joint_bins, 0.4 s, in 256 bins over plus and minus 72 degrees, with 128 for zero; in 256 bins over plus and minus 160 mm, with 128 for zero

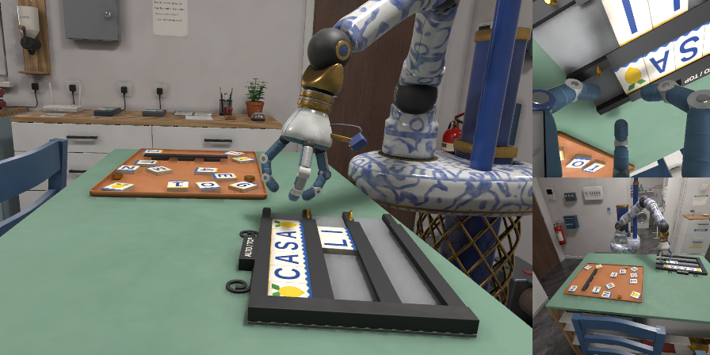R joints -75 43 -40 91 33 43 -2, 462 401 59, 23 11 -97, 87 43 25, 51, tips 0 -35 138, 29 17 138, -29 16 138. Torso joints 545. Base. Camera 593 1081 259, -12 -96 -24, -99 12 4

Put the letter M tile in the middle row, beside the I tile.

139 134 115 126 138 137 155 104 128 128 128 128 128 128 128 128 128 127 128 128 128
